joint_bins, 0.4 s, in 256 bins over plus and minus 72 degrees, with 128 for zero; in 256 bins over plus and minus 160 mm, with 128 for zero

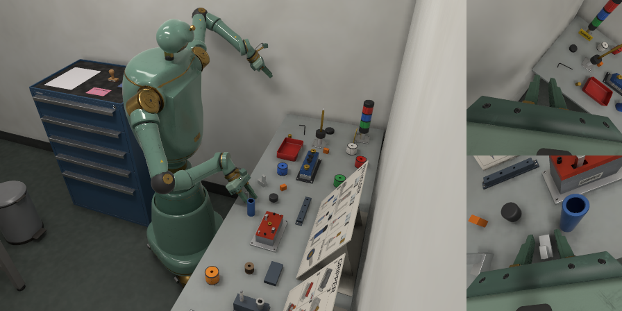R joints 42 39 -74 109 31 -91 -70, 487 -189 26, 65 -12 -75, -17 -99 1, 40. L joints 50 124 -63 136 68 -44 -100, 344 525 277, 60 26 -76, 41 -91 1, 19. Torso joints 358. Base. Camera 903 -1342 1157, -32 74 -59, 93 37 -4

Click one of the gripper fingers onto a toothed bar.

127 128 127 127 126 130 128 92 128 128 128 128 128 128 128 43 128 128 128 128
